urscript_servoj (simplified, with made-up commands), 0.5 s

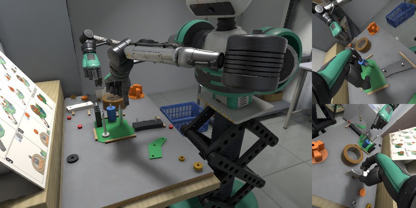R joints 70 59 -45 81 108 -95 -69, 512 -310 115, 0 0 -100, 1 100 0, 19, tips 15 30 124, 23 64 126, 6 64 126, -10 40 66, -22 39 60. L joints 115 37 -101 103 120 -53 -33, 457 -14 134, 1 0 -100, 0 100 0, 33, tips 16 -12 113, 16 -78 109, 6 -43 74, -10 -40 66, -22 -39 60. Torso joints 212. Base. Camera 587 643 440, -33 -84 -43, -93 36 -1
right: servoj([1.2264, 1.0342, -0.7784, 1.4187, 1.8886, -1.6631, -1.2003])
right: rq_move(205)
right: set_thumb([0.015, 0.030, 0.124])
right: set_index([0.023, 0.064, 0.126])
right: set_middle([0.006, 0.064, 0.126])
right: set_ring([-0.010, 0.040, 0.066])
right: set_little([-0.022, 0.039, 0.060])
left: servoj([2.0005, 0.6444, -1.7628, 1.7902, 2.0955, -0.9209, -0.5779])
left: rq_move(166)
left: set_thumb([0.016, -0.012, 0.113])
left: set_index([0.016, -0.078, 0.109])
left: set_middle([0.006, -0.043, 0.074])
left: set_ring([-0.010, -0.040, 0.066])
left: set_little([-0.022, -0.039, 0.060])
set_torso([0.212])
set_base([0.000, 0.000, 0.0000])

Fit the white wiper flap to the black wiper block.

right: servoj([1.2105, 1.0367, -0.7848, 1.4134, 1.8812, -1.6518, -1.2170])
right: rq_move(206)
right: set_index([0.023, 0.063, 0.126])
right: set_ring([-0.010, 0.041, 0.066])
left: servoj([1.9963, 1.0218, -1.7466, 2.0338, 2.1673, -1.0698, -0.8187])
left: rq_move(196)
left: set_thumb([0.016, -0.022, 0.106])
left: set_index([0.017, -0.070, 0.106])
left: set_middle([0.006, -0.043, 0.071])
left: set_ring([-0.010, -0.040, 0.064])
left: set_little([-0.021, -0.040, 0.058])
set_torso([0.213])
set_base([0.000, 0.000, -0.0003])
